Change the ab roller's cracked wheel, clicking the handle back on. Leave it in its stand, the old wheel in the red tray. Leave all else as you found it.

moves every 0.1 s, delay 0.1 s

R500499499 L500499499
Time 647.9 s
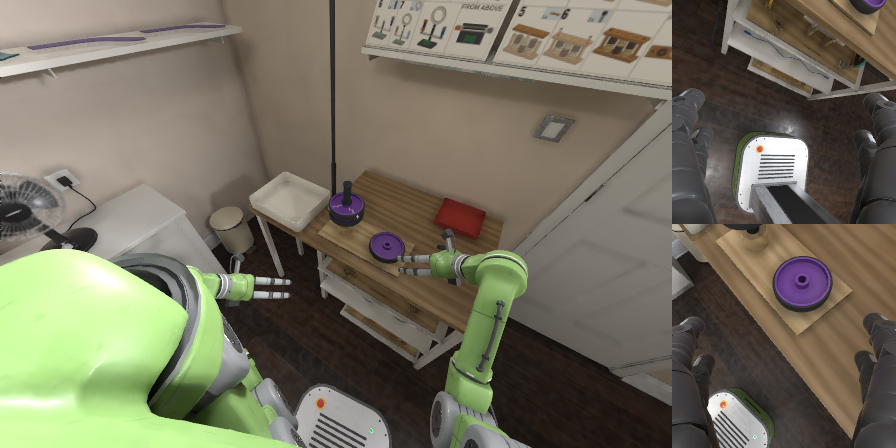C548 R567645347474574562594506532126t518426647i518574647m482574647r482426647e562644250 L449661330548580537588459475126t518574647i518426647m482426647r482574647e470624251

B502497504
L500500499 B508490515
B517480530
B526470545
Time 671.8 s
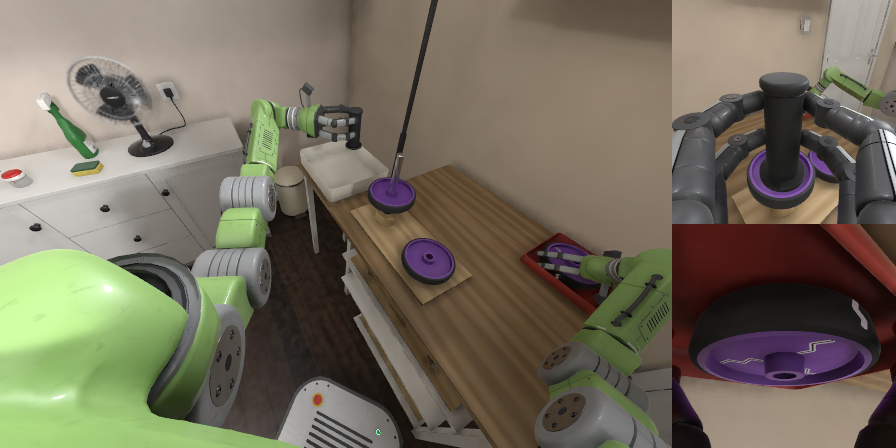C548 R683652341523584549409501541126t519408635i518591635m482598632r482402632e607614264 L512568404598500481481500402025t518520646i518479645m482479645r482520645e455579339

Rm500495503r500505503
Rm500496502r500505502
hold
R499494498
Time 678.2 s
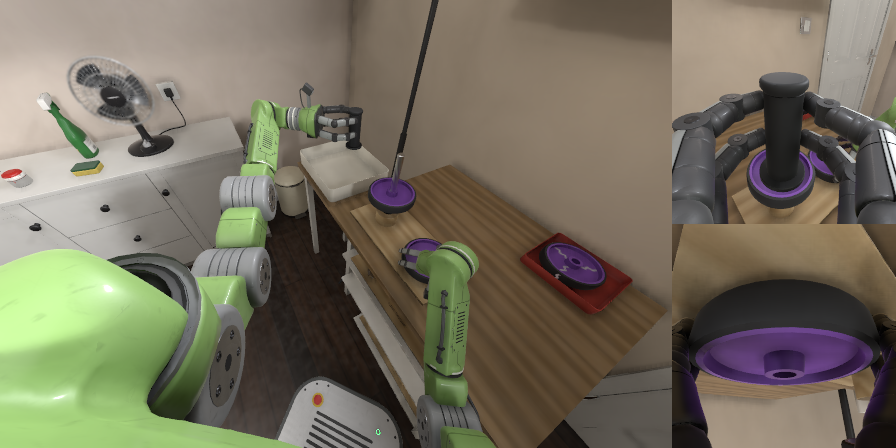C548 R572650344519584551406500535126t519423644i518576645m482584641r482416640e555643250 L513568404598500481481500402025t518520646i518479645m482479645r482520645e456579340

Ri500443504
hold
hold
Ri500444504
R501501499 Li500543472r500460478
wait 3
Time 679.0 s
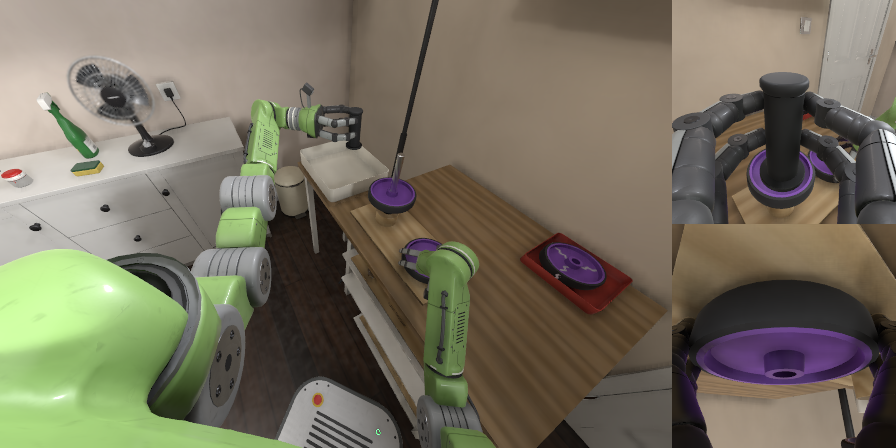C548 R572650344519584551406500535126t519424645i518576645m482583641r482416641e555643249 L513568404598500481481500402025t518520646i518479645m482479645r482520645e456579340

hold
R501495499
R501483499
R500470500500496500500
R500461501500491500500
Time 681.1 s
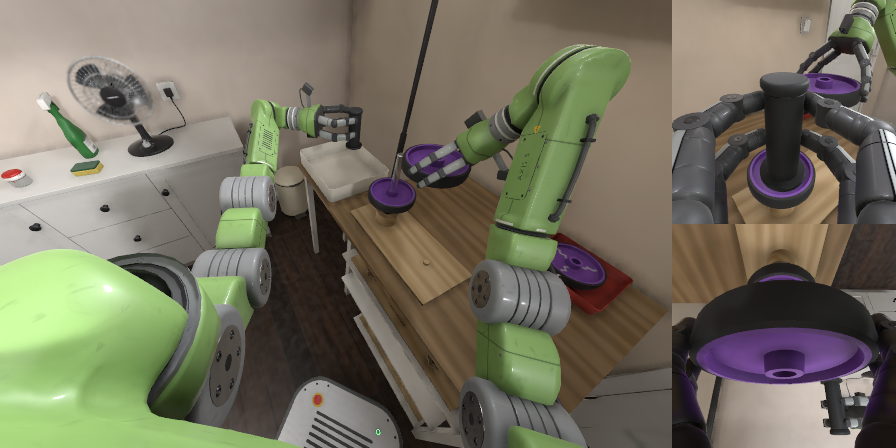C548 R563577369471585545415500447126t519424645i518576645m482583641r482417641e569580290 L512568404598500481481500402025t518520646i518479645m482479645r482520645e456579339

R480500540502492500500
R484502532502495500500
R487503525i501447505m501435508r501566508
R489503520
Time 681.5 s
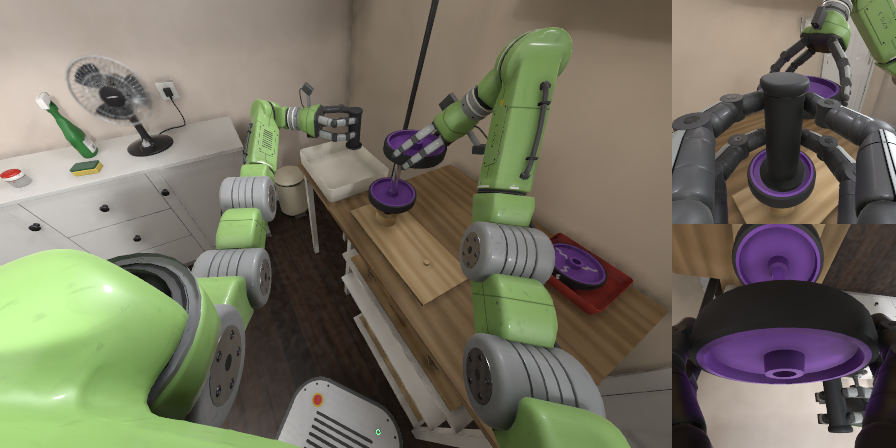C548 R555577386466585540423499437126t519424645i518576645m482583641r482417641e566573301 L512568404598500481481500402025t518520646i518479645m482479645r482520645e456579338

R492502514
R496501506
R499500501
hold
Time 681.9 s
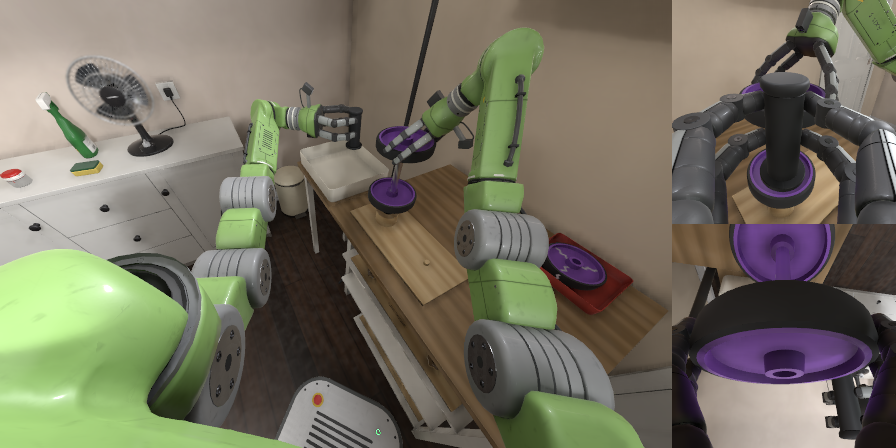C548 R552578393466584541423500436126t519424645i518576645m482583641r482417641e564570304 L512568404598500481481500402025t518520646i518479645m482479645r482520645e456579339

hold
R500504498501500500500
R500508498
R500509498501500501500
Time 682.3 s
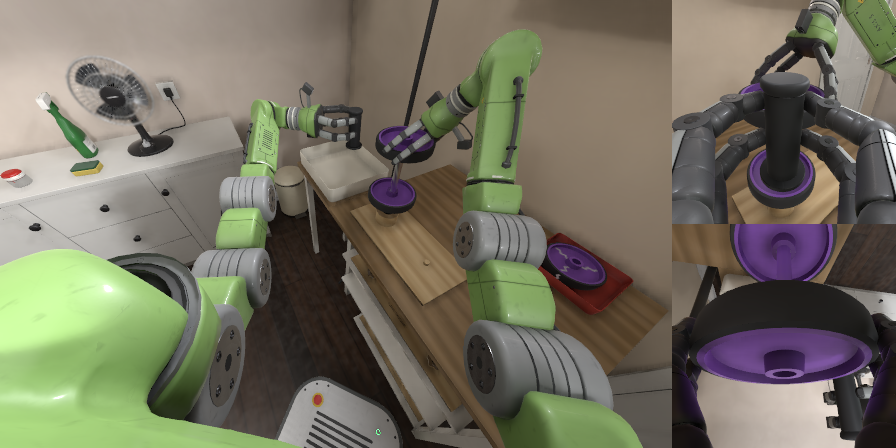C548 R551578393466584542423500437126t519424645i518576645m482583641r482417641e564571305 L512568404598500481481500402025t518520646i518479645m482479645r482520645e456579339

R501507498i501447505m501434508r501567508
R501507497
R501505497
R500503498
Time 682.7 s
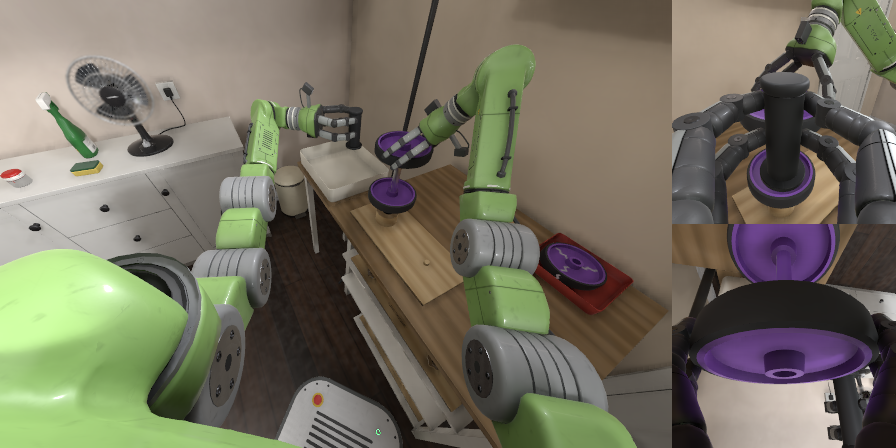C548 R551582393465584543423500437126t519424645i518576645m482583641r482417641e564575304 L512568404598500481481500402025t518520646i518479645m482479645r482520645e456579339

R500500498i501448505m501434508r501567507 Li500543473
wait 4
R501498497
Ri501448505m501434508r501567507
Ri501448505m501434508r501567507
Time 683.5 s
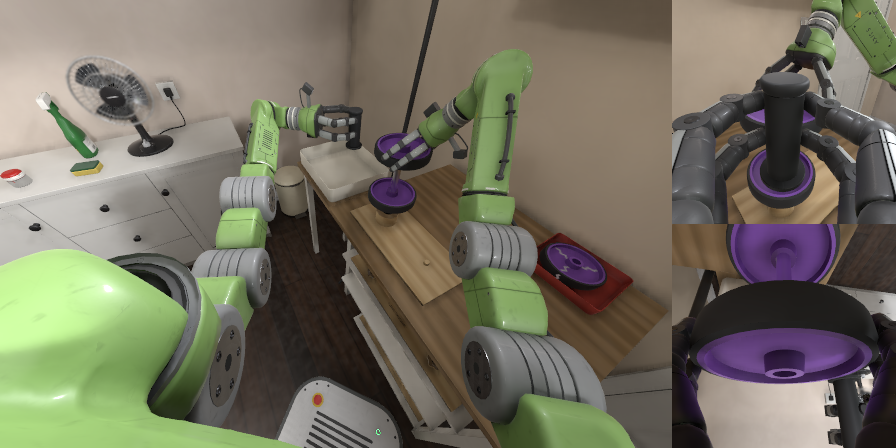C548 R551583393465584543423500437126t519424645i518576645m482584641r482417641e564576304 L512568404598500481481500402025t518520646i518479645m482479645r482520645e456579339

Ri501448505m501434508r501567507
Ri501448505m501434508r501567507
Ri501449505m501434507r501567507
R501506497i501449505m501433507r501567507
R501519497t498535506i501449505m501433507r501567507
R501532498i501449505m501433507r501568507
R501539498i501449505m501433507r501568507
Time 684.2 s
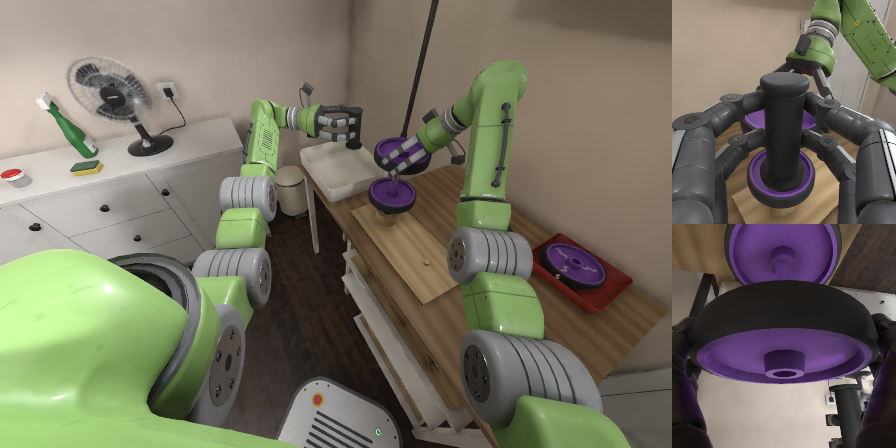C548 R552589393465584543422500437126t519424645i518576645m482584641r482417641e564579303 L512568404598500481481500402025t518520646i518479645m482479645r482520645e456579339

R500541498i501449505m501433507r501568507
R500540498i501449505m501433507r501568507
R500534498i501449505m501433507r501568507
R501525497i501449505m501433507r501568507
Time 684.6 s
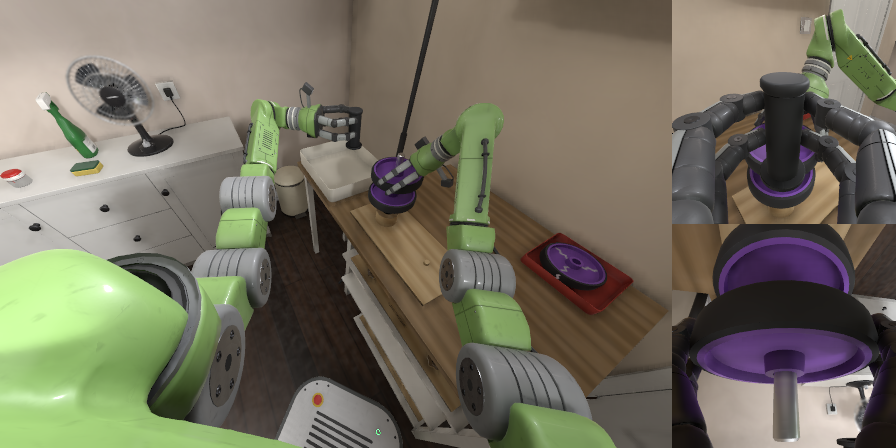C548 R551606393465584543423500437126t519424645i518576645m482584641r482417641e564591300 L512568404598500481481500402025t518520646i518479645m482479645r482520645e456579339

R501519497i501449505m501433507r501568507
R501514498i501449505m501433507r501568507
R500509498i501449505m501433507r501568507
Ri501450505m501433507r501568507
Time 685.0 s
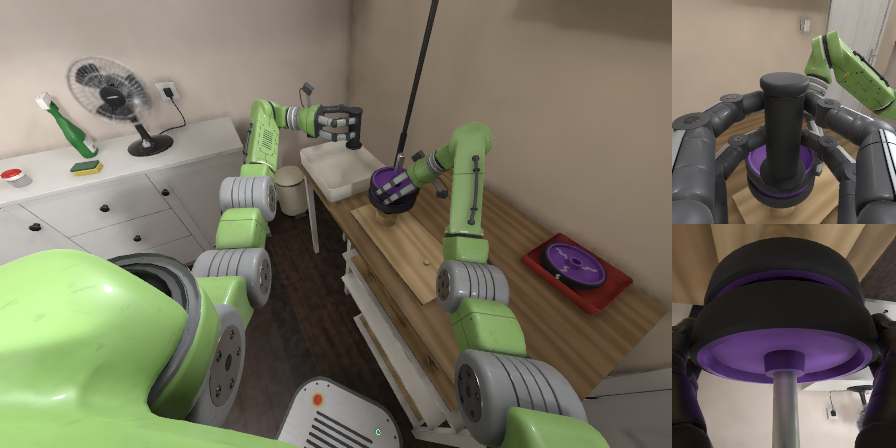C548 R552614393465583543423500437126t519424645i518576645m482584641r482417641e564597298 L512568404598500481481500402025t518520646i518479645m482479645r482520645e456579339

R500500498i501450505m501433507r501568507
Ri501450505m501433507r501568507
Ri501450505m501433507r501568507
R501499498t499517505i501475506m501466510r501534510 L508498496
Rt500501500i500500501m500500501r500500501 L522495493
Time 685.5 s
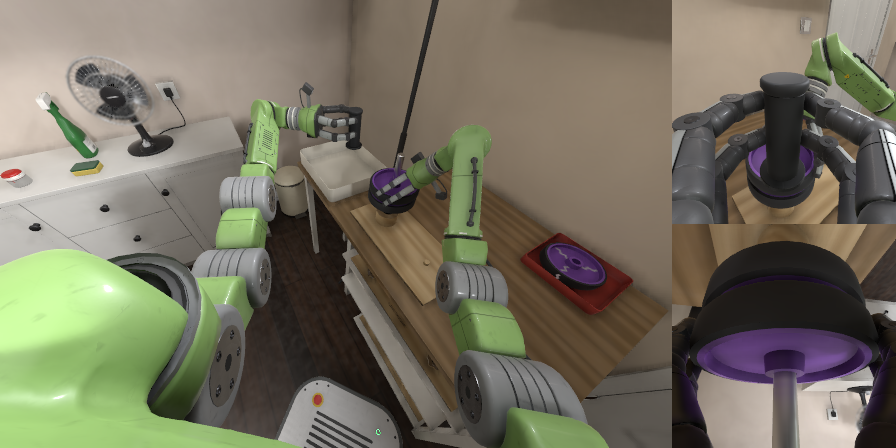C548 R551614393465583543423500437126t519424645i518576645m482584641r482417641e563598298 L513568404598500481481500402025t518520646i518479645m482479645r482520645e456579339

Rt500499500i500501500m500501499r500499499 L536493490501500501500
R501499498t500499500i500501500m500501499r500499499 L545492489
Rt500498500i500501500m500501499r500499499 L545493489
Rt500498499i500502499m500502498r500498498 L538496491
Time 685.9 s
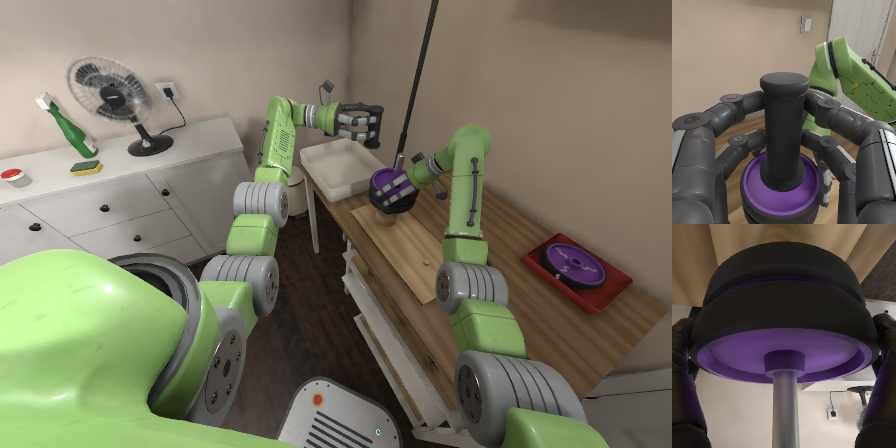C548 R552614393465583543423500437126t519422644i518579644m482586639r482414639e563598298 L528566401598501481481500402025t518520646i518479645m482479645r482520645e462581337

R503498495t500490493i500511493m500508494r500492494 L530500492
R508496488t500487490i500514490m500514490r500486491 L527502493
R513492482t500484487i500517488m500514491r500486491 L525503493
R515488480501500501500t500486488i500516489 L524503493
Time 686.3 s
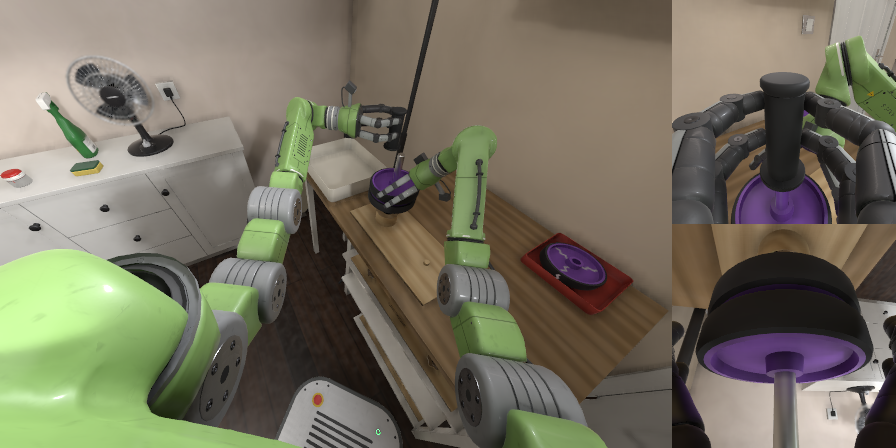C548 R554614390465583543422500437126t519411637i518589638m482596633r482404633e564599297 L541566399598501481481501402025t518520646i518479645m482479645r482520645e469584336

R517483477502500502500r500496497 L518502494500500501500
R520476474503500503500 L508500496i500542474r500459477
R521471473504499503500t500498499
R520471473504499503500
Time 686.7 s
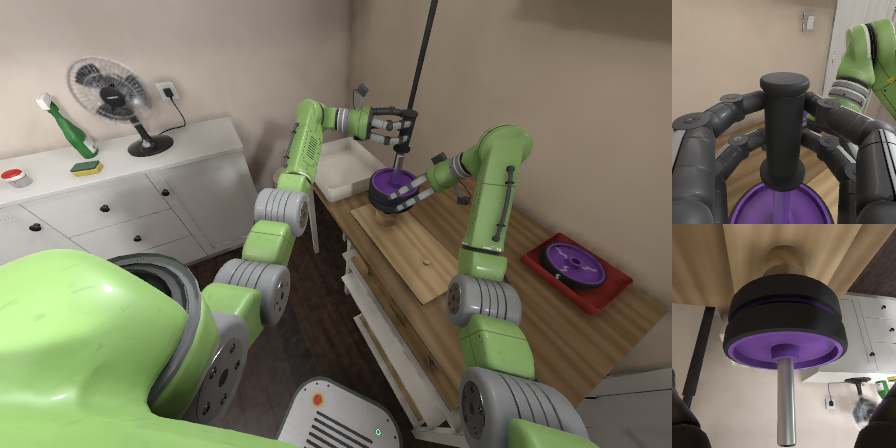C548 R561606381463580547422501437126t519400628i518602629m482602628r482398629e568602293 L546567398598502481481500402025t518520646i518479645m482479645r482520645e472584335

R518475477503499503500
R514481482502500503500
R509487488
hold
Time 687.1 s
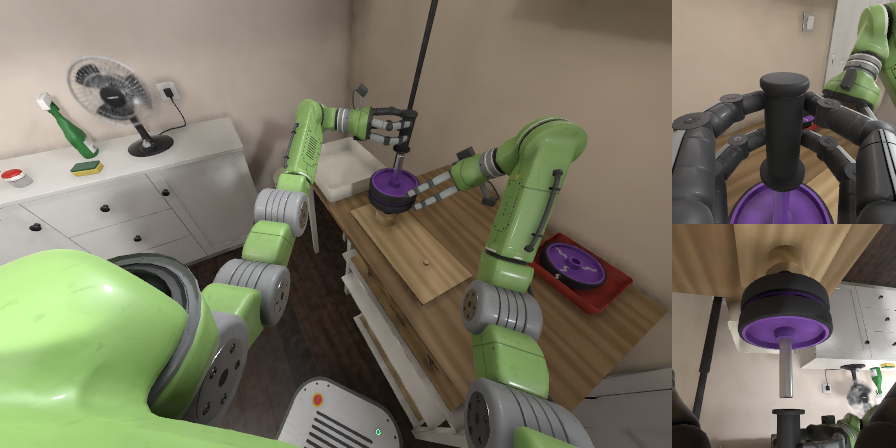C548 R567596373460577550422501437126t519399627i518602629m482602628r482398629e574601289 L546567398598502481481500402025t518520646i518479645m482479645r482520645e472585335

hold
hold
hold
hold
R500499499
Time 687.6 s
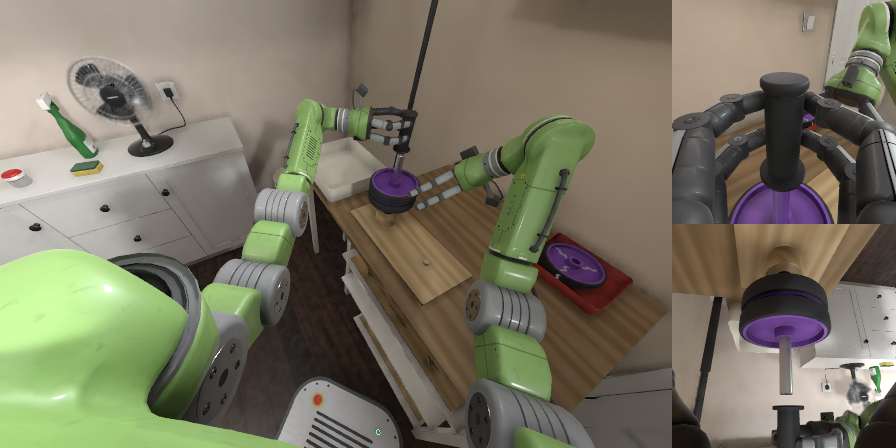C548 R568596373460577550422500437126t519399627i518602629m482602628r482398629e575600288 L546567398598502481481500402025t518520646i518479645m482479645r482520645e473585335

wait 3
L502505498
L503509498
L502510498
L501508498
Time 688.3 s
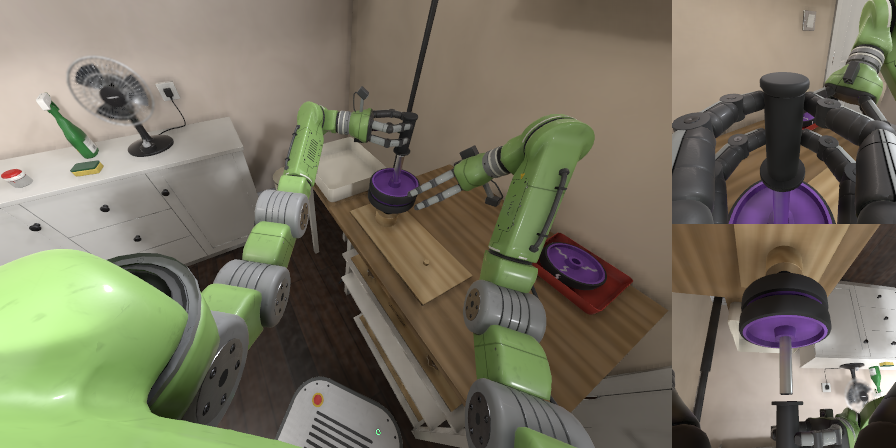C548 R568596373460577550422500437126t519399627i518602629m482602628r482398629e575600288 L547569398598502481481500402025t518520646i518479645m482479645r482520645e473586335

L500507498
L500506498
hold
L500501499
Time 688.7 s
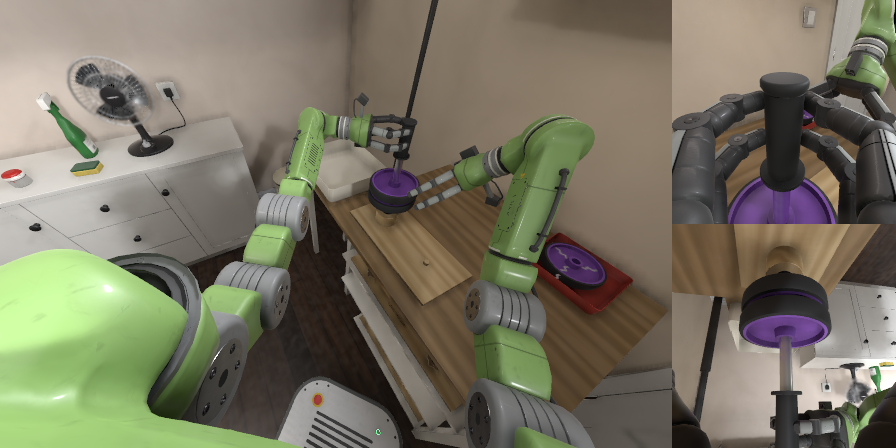C548 R568596373460577550422500437126t519399627i518602629m482602628r482398629e575600288 L547572397598502481481500402025t518520646i518479645m482479645r482520645e473587334

hold
hold
L500513498
L500528498
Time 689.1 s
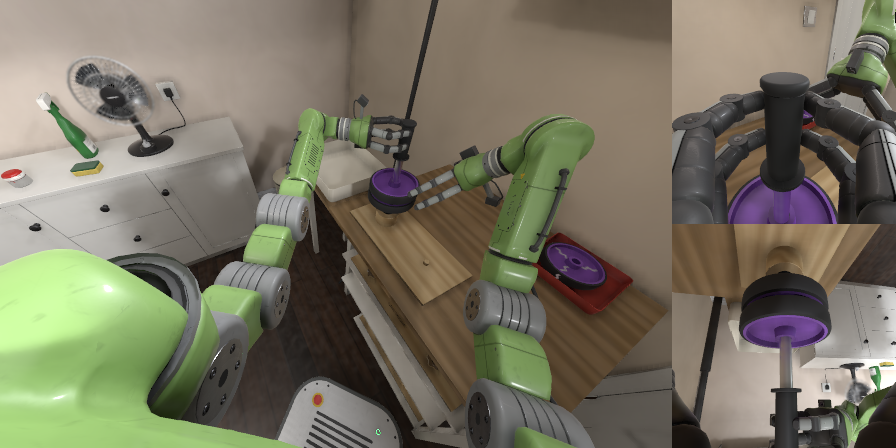C548 R568596373460577550422500437126t519399627i518602629m482602628r482398629e575600288 L547573398598502481481500402025t518520646i518479645m482479645r482520645e473587334

L500538498
L500537498
L500532498
L500523498
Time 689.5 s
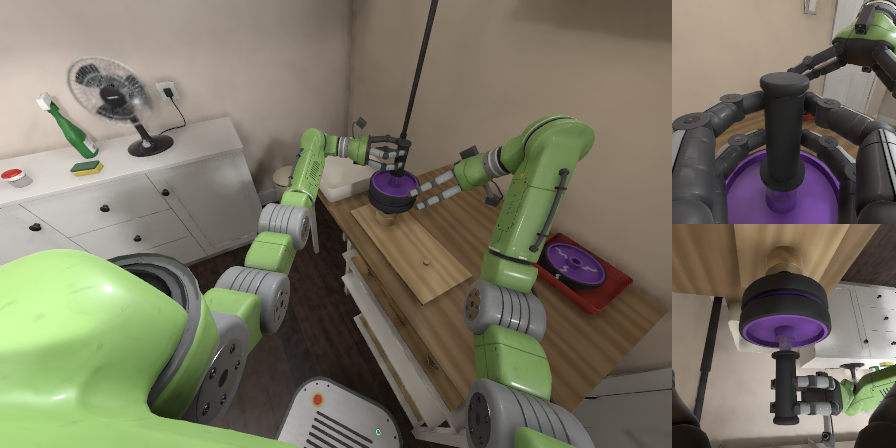C548 R568596373460577550422500437126t519399627i518602629m482602628r482398629e575600288 L547589397598501481481500402025t518520646i518479645m482479645r482520645e473594333

L500516498
L500512498
L500511498
R500499499 L500514499
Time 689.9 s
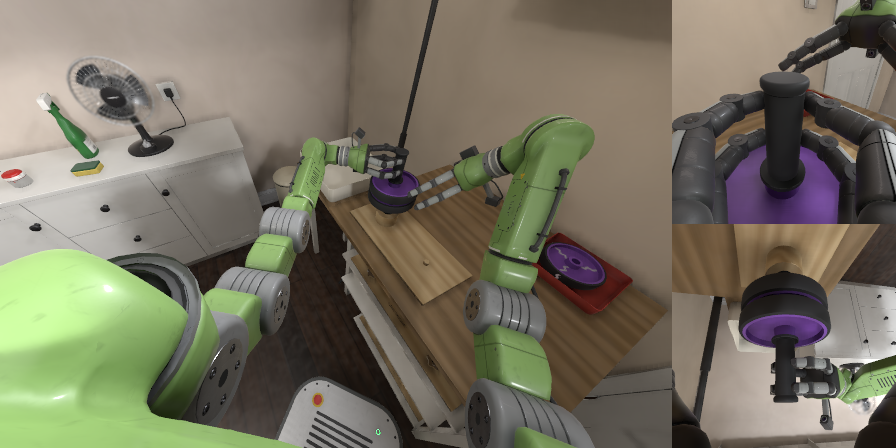C548 R568596373460577550422500437126t519399627i518602629m482602628r482398629e575600289 L547594398598501481481501402025t519520646i518479645m482479645r482520645e473596333

L500515499
L500513500i500542475m500542475r500458474
L501508500
L501502499
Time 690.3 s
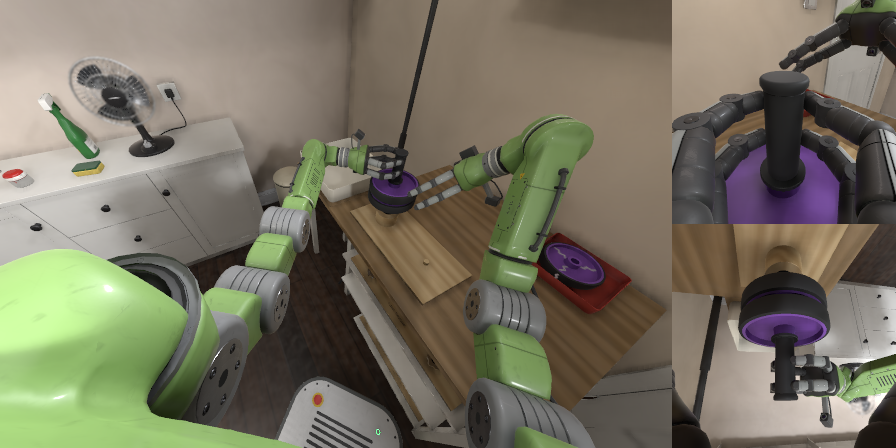C548 R568596373460577550422500437126t519399627i518602629m482602628r482398629e575600290 L547594399598500481481502402025t519520646i518479645m482479645r482520645e473596334

L500496498
L500492498
L500491498
hold
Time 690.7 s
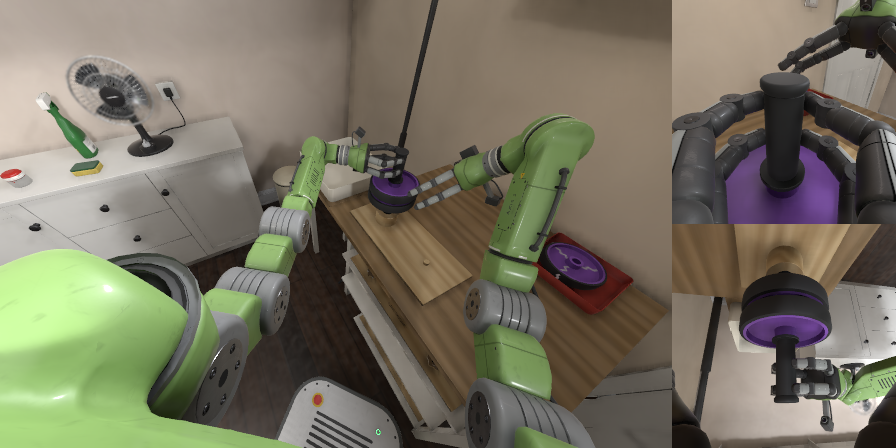C548 R568596373460577550422500437126t519399627i518602629m482602628r482398629e575600288 L547593397598502481481500402025t518520646i518479645m482479645r482520645e473596332

hold
hold
hold
hold
L500502498
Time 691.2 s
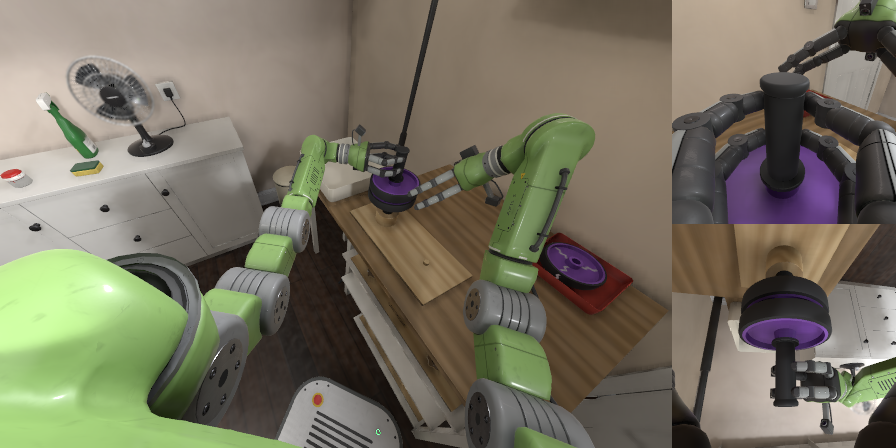C548 R568596373460577550422500437126t519399627i518602629m482602628r482398629e575600288 L547592397598502481481500402025t518520646i518479645m482479645r482520645e473596333

L500505498
hold
hold
R501498490 L499499498t500476488i500534483m500534483r500467483
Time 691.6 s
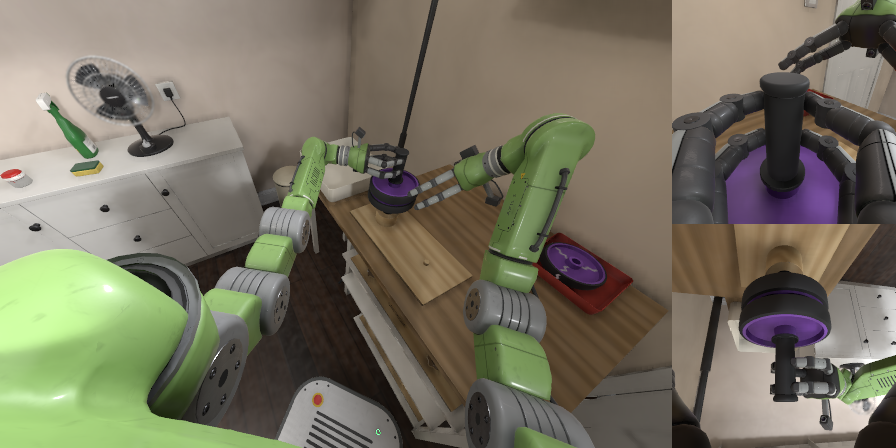C548 R568596373460577550422500437126t519399627i518602629m482602628r482398629e575600288 L547594397598501481481500402025t518520646i518479645m482479645r482520645e473596333

R503496481e503505493 Lt500491497i500513496m500513496r500488496
R504495476e504506491 Lt500501500i500500501m500500501r500500501
R503495476e502502489 Lt500501500i500499500m500499500r500501500e501499502
R502495478 Lt500501500i500498500m500498500r500501500
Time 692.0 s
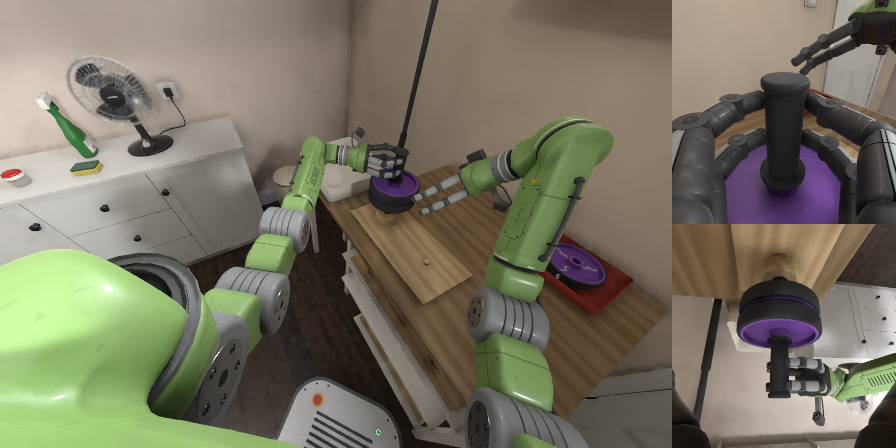C548 R569594366460577550422501437126t519399627i518602629m482602628r482398629e575602285 L547594398598502481481500402029t518522646i518478646m482478646r482522646e473596333

R502496481 L498500499t500501499i500498499m500498499r500501499
R502498488 L491500500t500505500i500495500m500495500r500505500
L484499501t500513500i500488500m500488500r500513500
L474497499t500517501i500484501m500484501r500517501
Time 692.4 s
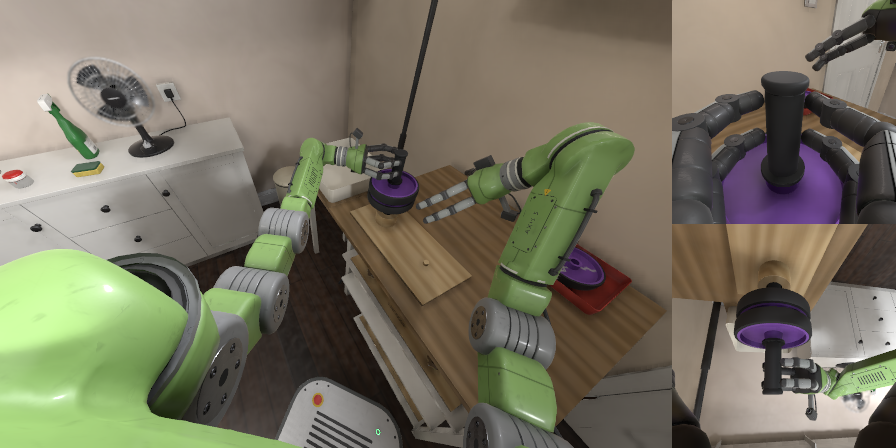C548 R570594360460577550422501437126t519399627i518602629m482602628r482398629e575603281 L545594398598502481481500402035t518526646i518474646m482474646r482525646e472597333

L465495497t500516501i500483501m500483501r500517501
L457493494r500511500
L453492492
L454492492
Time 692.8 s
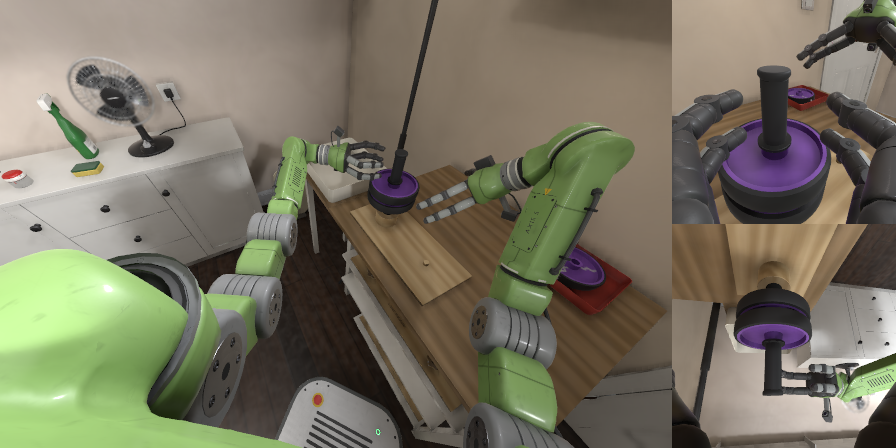C548 R570594360460577550422500437126t519399627i518602629m482602628r482398629e576603281 L530592397598502482482500402070t518543647i518457647m482457647r482543647e465599332

L458493493
R500499499 L466494494
L475495495
L487497497
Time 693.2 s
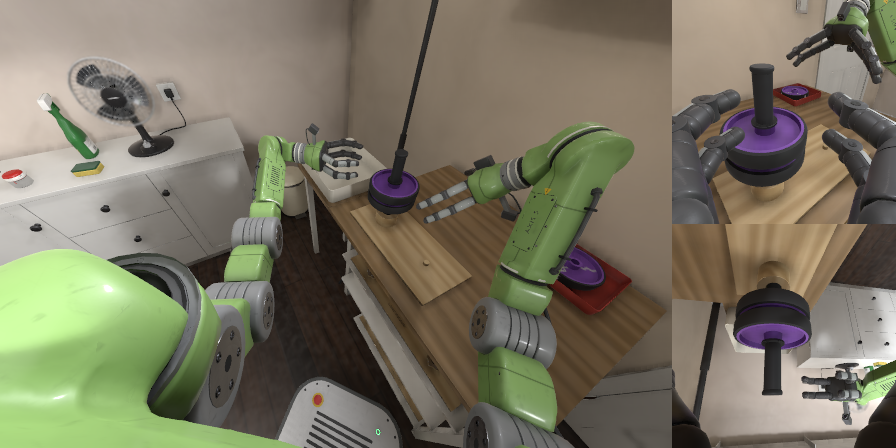C548 R570594360460577550422500437126t519399627i518602629m482602628r482398629e576603281 L514590395598502482482500402072t518544647i518456647m482456647r482544646e457600330

hold
hold
hold
hold
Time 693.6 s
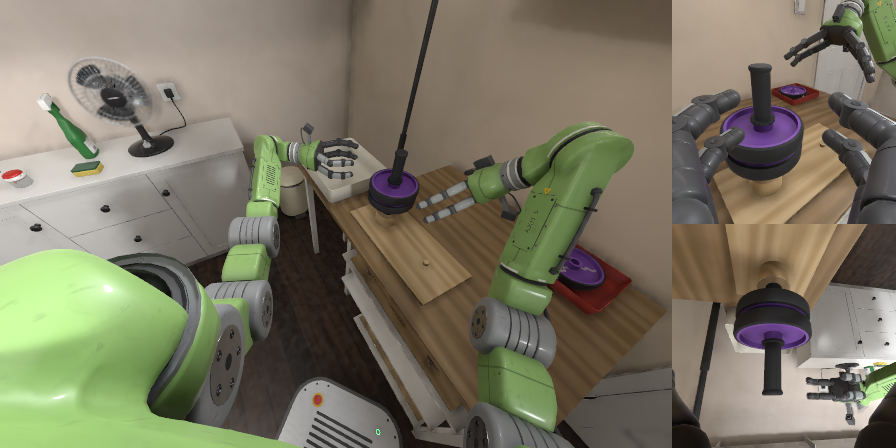C548 R570594360460577550422500437126t519399627i518602629m482602628r482398629e576603281 L512589395598502481481500402072t518544647i518456647m482456647r482544646e456599330

L500499498
hold
hold
hold
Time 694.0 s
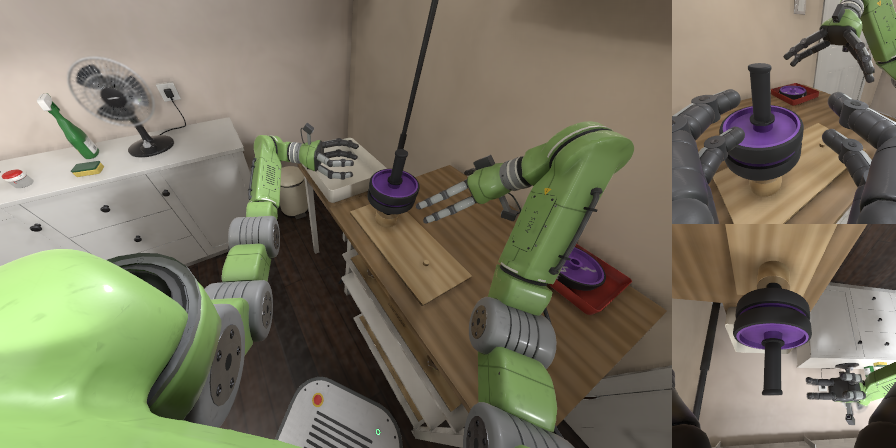C548 R570594360460577550422500437126t519399627i518602629m482602628r482398629e576603281 L512589394598502481481500402072t518544647i518456647m482456647r482544646e456599330

hold
hold
hold
hold
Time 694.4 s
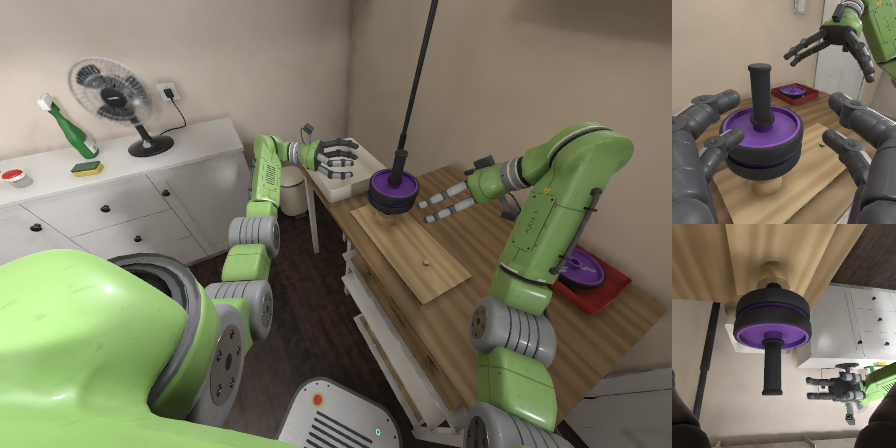C548 R570594360460577550422500437126t519399627i518602629m482602628r482398629e576603281 L512589394598502481481500402072t518544647i518456647m482456647r482544646e456599330

done
